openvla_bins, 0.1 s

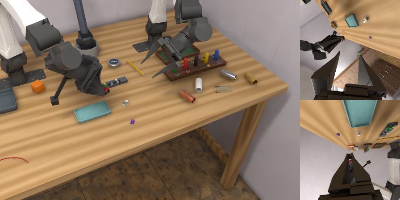R -158 -23 963, 74 29 60, -39 -55 74, 10. L -3 -104 994, -75 65 -11, 64 76 14, 56. Camera 756, 3 -73 -68

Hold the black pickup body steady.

128 128 128 128 128 128 0 122 131 126 120 139 128 190
